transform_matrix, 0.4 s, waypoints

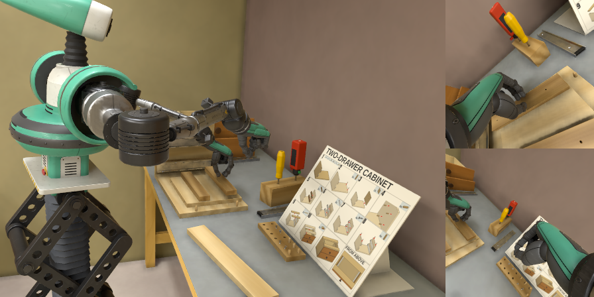R 442 -284 267, 22 21 -95, 95 17 26, 0, tips 14 40 124, 17 51 125, 6 44 68, -10 41 61, -21 41 55. L 534 4 89, 3 3 -100, -98 21 -2, 10, tips 15 -35 124, 23 -60 125, 6 -59 125, -10 -40 66, -21 -39 59. Base. Camera -279 -1230 646, 52 80 -30, 84 -53 5
right matrix: -0.219 0.950 0.222 0.442 0.962 0.173 0.211 -0.284 0.162 0.260 -0.952 0.267; gripper: 0.000; thumb: 0.014 0.040 0.124; index: 0.017 0.051 0.125; middle: 0.006 0.044 0.068; ring: -0.010 0.041 0.061; little: -0.021 0.041 0.055
left matrix: -0.207 -0.978 0.031 0.534 -0.978 0.208 0.035 0.004 -0.040 -0.023 -0.999 0.089; gripper: 0.010; thumb: 0.015 -0.035 0.124; index: 0.023 -0.060 0.125; middle: 0.006 -0.059 0.125; ring: -0.010 -0.040 0.066; little: -0.021 -0.039 0.059
base: 0.000 0.000 0.000

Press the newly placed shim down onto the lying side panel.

right matrix: -0.221 0.950 0.220 0.442 0.962 0.175 0.210 -0.283 0.162 0.258 -0.953 0.266; thumb: 0.015 0.042 0.123; index: 0.018 0.048 0.124
left matrix: -0.207 -0.978 0.028 0.536 -0.978 0.207 0.033 0.016 -0.039 -0.021 -0.999 0.087; gripper: 0.012; thumb: 0.015 -0.034 0.125; index: 0.023 -0.061 0.125; middle: 0.006 -0.060 0.126; ring: -0.010 -0.040 0.065; little: -0.021 -0.040 0.060
